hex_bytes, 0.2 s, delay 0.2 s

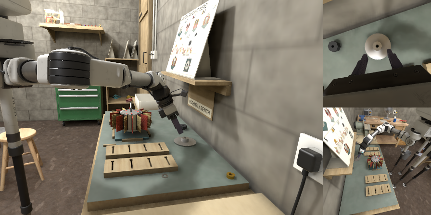R 81 285 790, 45 89 7, 15 0 -99, 56. Base. Camera 377, 1 24 97, 100 -3 0

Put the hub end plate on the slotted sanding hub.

7FF7FF8068008008007DE800800800
